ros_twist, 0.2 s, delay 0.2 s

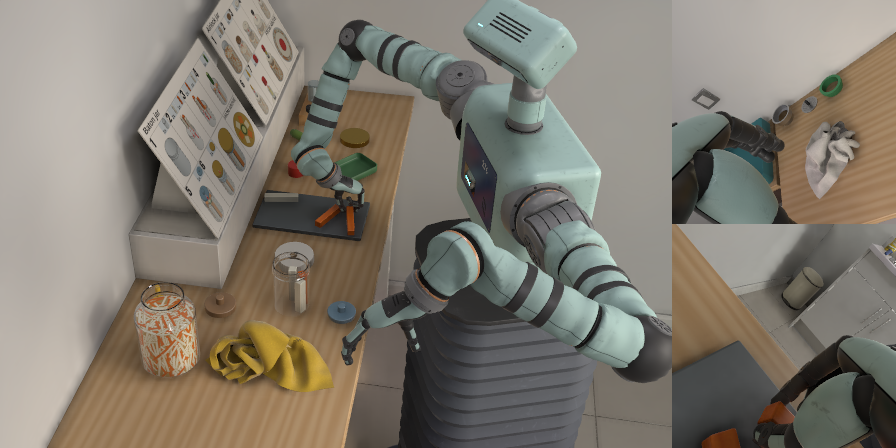R 228 -428 36, -2 -9 -100, -99 14 0, 7, tips 13 26 104, 13 53 105, 5 37 61. L 356 432 434, 0 0 -100, -100 0 0, 81, tips 13 10 103, 18 -89 104, 3 -90 105. Base. Camera 600 1329 1383, -15 -78 -61, -98 18 2

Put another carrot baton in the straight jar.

right_twist: {linear: {x: 0.001, y: 0.029, z: 0.090}, angular: {x: -0.64, y: 0.06, z: 0.01}}
right_gripper: {position: 0.004}
right_thumb: {thumb_x: 0.000, thumb_y: 0.000, thumb_z: 0.000}
right_index: {index_x: 0.000, index_y: 0.000, index_z: 0.000}
right_middle: {middle_x: 0.000, middle_y: 0.000, middle_z: 0.000}
left_twist: {linear: {x: -0.002, y: 0.001, z: 0.001}, angular: {x: 0.00, y: 0.00, z: 0.00}}
left_gripper: {position: 0.081}
left_thumb: {thumb_x: 0.000, thumb_y: 0.000, thumb_z: 0.000}
left_index: {index_x: 0.000, index_y: 0.000, index_z: 0.000}
left_middle: {middle_x: 0.000, middle_y: 0.000, middle_z: 0.000}
cmd_vel: {linear: {x: 0.000, y: 0.000}, angular: {z: 0.00}}
